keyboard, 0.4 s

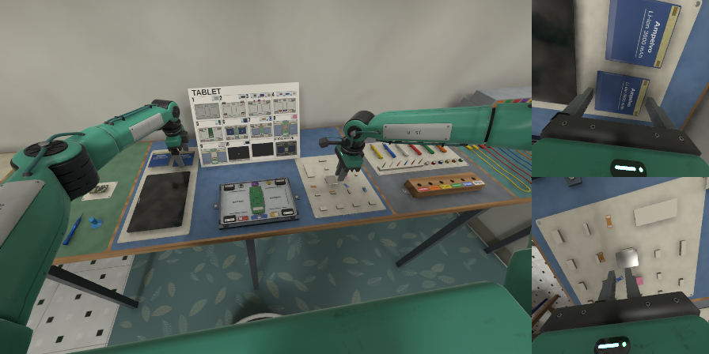R 270 531 493, 0 100 0, -8 0 100, 18. L -348 559 630, 0 100 0, -12 0 99, 98. Base. Camera 574, 0 74 67, 100 0 0

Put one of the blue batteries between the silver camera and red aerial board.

L> a1 f1 s1 x10
